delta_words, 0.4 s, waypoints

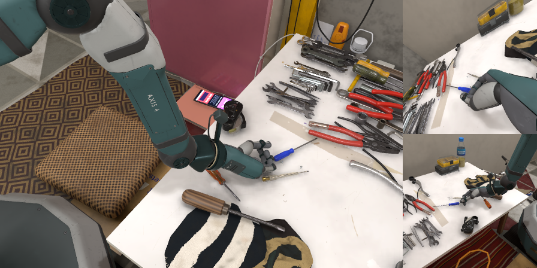R 144 655 511, 53 35 77, 65 41 -64, 0, tips 28 50 120, 18 61 108, 5 44 117. Camera 1086, 0 76 64, 100 0 0

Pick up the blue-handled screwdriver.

R right 8 up 15 tipnear 25 ccw 15 tipright 12t500500500i500499499m500502501
